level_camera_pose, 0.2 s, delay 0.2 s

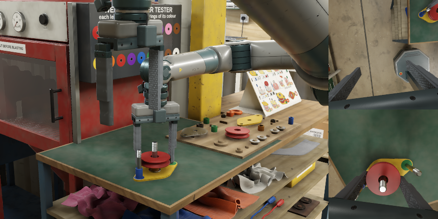R -20 432 1103, 0 100 0, 94 0 34, 90. L -57 192 738, 0 100 0, 58 0 81, 128. Base. Camera 474, 0 25 97, 100 -2 0
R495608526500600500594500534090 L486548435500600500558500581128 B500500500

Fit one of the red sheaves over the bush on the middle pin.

R495609526500600500594500534080
